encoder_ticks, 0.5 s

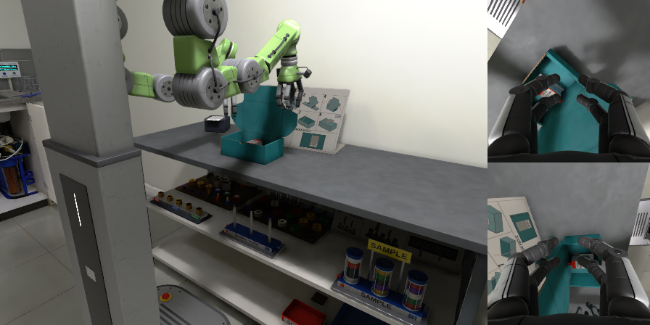R joints -2 0 84 36 122 145 -51, 574 -185 232, 15 0 -99, -98 9 -15, 28, tips 19 -22 146, 18 22 147, -18 22 147, -18 -22 147. L joints -14 2 65 55 110 156 -12, 546 92 178, 9 3 -100, 73 68 9, 27, tips 18 22 147, 18 -21 146, -18 -21 146, -18 21 146. Torso joints 721. Base. Camera -468 -758 421, 75 57 -34, 61 -79 0
2030,2049,3009,2456,3436,3698,1464,28,19,-22,146,18,22,147,-18,22,147,-18,-22,147,1886,2066,2782,2670,3296,3825,1917,27,18,22,147,18,-21,146,-18,-21,146,-18,21,146,721,0,0,2048

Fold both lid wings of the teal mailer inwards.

2030,2050,3008,2456,3437,3698,1465,28,19,-22,146,18,21,148,-18,22,147,-18,-22,147,1954,2017,2915,2607,3330,3799,1631,28,18,22,147,18,-22,147,-18,-22,147,-18,22,147,721,0,0,2048
